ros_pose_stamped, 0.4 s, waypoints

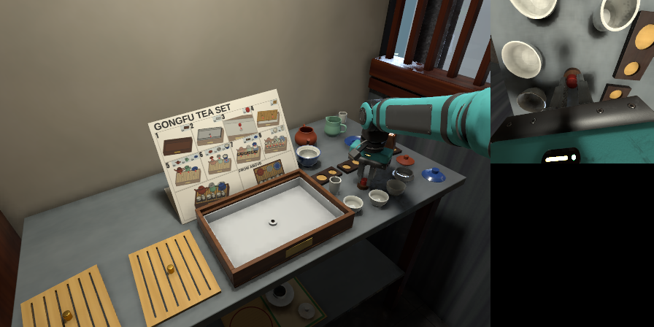R 605 -223 826, 0 0 -100, 90 44 0, 18. Camera 76 397 1425, 76 -32 -57, -42 -90 -6
pose: {position: {x: 0.6046, y: -0.2231, z: 0.8263}, orientation: {x: -0.530, y: -0.848, z: -0.001, w: 0.002}}
gripper: {position: 0.0184}

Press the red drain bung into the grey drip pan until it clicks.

pose: {position: {x: 0.6082, y: -0.1917, z: 0.8863}, orientation: {x: -0.530, y: -0.848, z: 0.001, w: 0.002}}
gripper: {position: 0.0000}
